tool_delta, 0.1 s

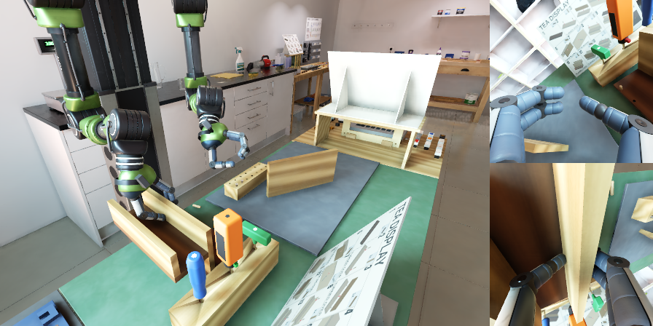R -213 419 537, 43 90 10, 57 -36 74, 12, tips 0 -15 145, 12 14 147, -12 14 147. L -20 326 636, 64 43 -63, -73 60 -33, 20, tips 0 19 129, 12 -18 130, -12 -18 130. Base. Camera 534, -1 46 89, 100 1 0

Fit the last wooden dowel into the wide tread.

R500500502500500500488t500505499i500495498m500495498 L482515499496486483500t500500500i500500500m500500500 B500500500
